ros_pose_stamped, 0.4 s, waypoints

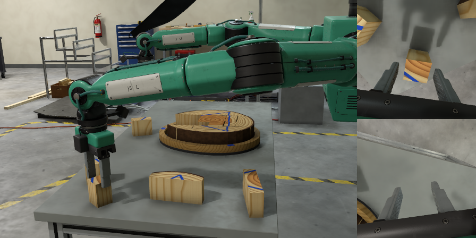R 825 -171 108, 1 -1 -100, 47 -88 1, 51. L 679 552 57, 0 0 -100, -82 57 0, 62. Camera 243 1321 441, 28 -92 -27, -96 -28 -3
right_pose: {position: {x: 0.8251, y: -0.1714, z: 0.1080}, orientation: {x: 0.970, y: 0.245, z: 0.003, w: 0.004}}
right_gripper: {position: 0.0514}
left_pose: {position: {x: 0.6794, y: 0.5517, z: 0.0569}, orientation: {x: 0.464, y: -0.886, z: 0.001, w: 0.003}}
left_gripper: {position: 0.0617}

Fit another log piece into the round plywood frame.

right_pose: {position: {x: 0.8257, y: -0.1715, z: 0.1081}, orientation: {x: 0.970, y: 0.245, z: 0.003, w: 0.003}}
left_pose: {position: {x: 0.6797, y: 0.5517, z: 0.0510}, orientation: {x: 0.460, y: -0.888, z: -0.001, w: 0.002}}
